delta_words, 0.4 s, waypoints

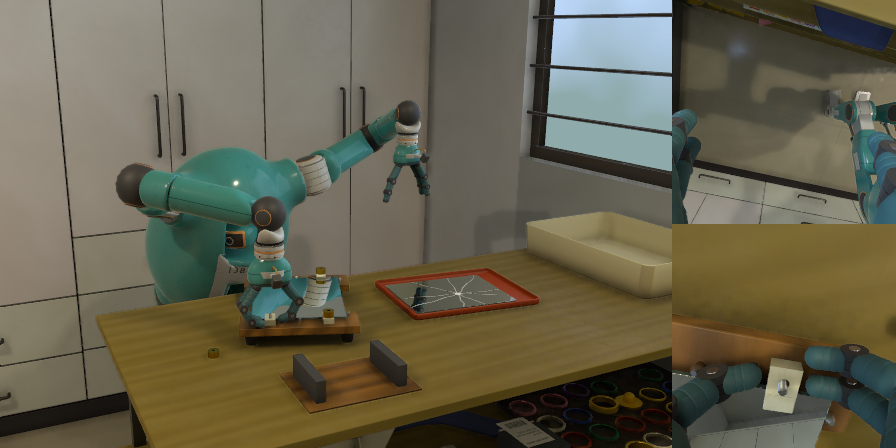R -135 593 1434, 0 100 -2, -95 -1 -32, 29, tips 0 -24 130, 12 22 130, -12 23 131. L 203 469 2120, 0 100 1, -79 0 -61, 126, tips 0 75 145, 12 -74 147, -12 -74 147. Base. Camera 640, 0 26 97, 100 0 0

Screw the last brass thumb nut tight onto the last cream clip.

R up 19 ccw 1 open 1t500500500i500500500m500500500 L right 0
